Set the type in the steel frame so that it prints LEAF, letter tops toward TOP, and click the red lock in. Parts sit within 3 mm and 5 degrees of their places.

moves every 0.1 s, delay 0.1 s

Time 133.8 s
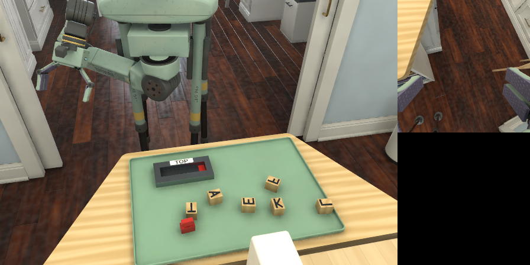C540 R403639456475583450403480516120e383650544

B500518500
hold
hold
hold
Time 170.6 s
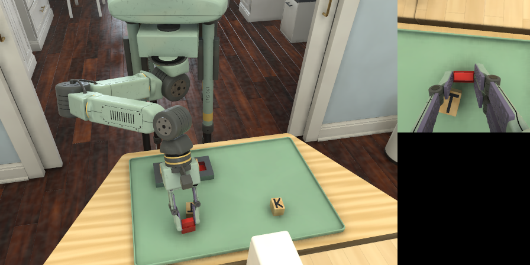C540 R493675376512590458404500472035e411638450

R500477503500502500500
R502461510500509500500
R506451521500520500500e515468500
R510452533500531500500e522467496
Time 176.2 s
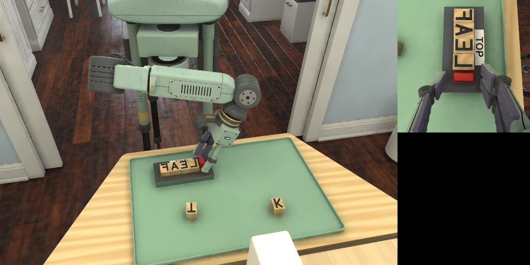C540 R504673425457590491480500598056e441613442

R500471500501500499500
R500467500501500496500
R500466500501500494500
R500466500502500492500e489497507
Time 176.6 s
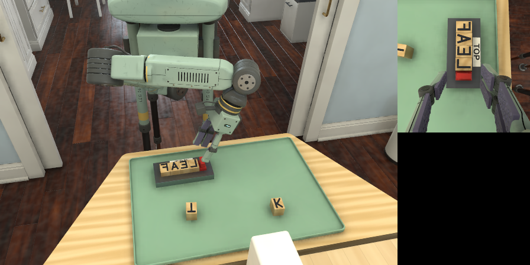C540 R504661425460591492480500598056e440610445

R500472500502500493500e491500505
R500486500501500496500
hold
hold
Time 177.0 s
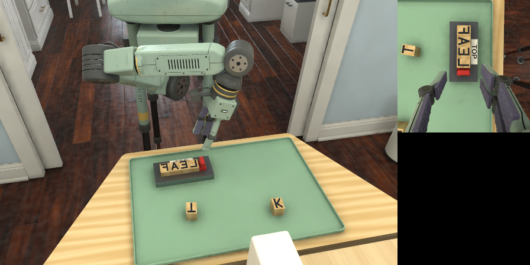C540 R504652425468595494480500598056e437609447

hold
hold
hold
hold
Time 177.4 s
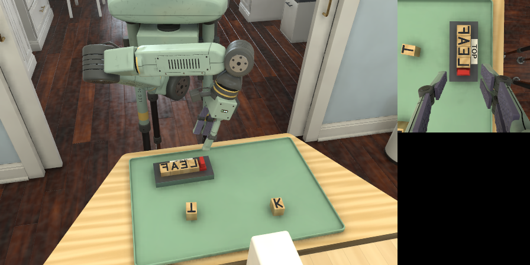C540 R504652425468594494480500598056e437609447

hold
hold
hold
hold
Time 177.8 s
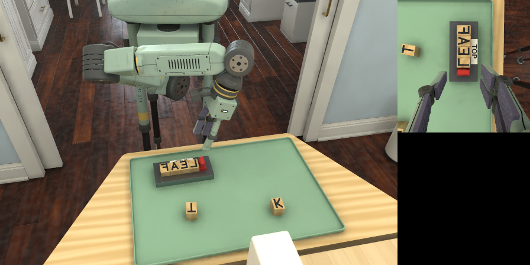C540 R504652425468594494480500598056e437609447

done
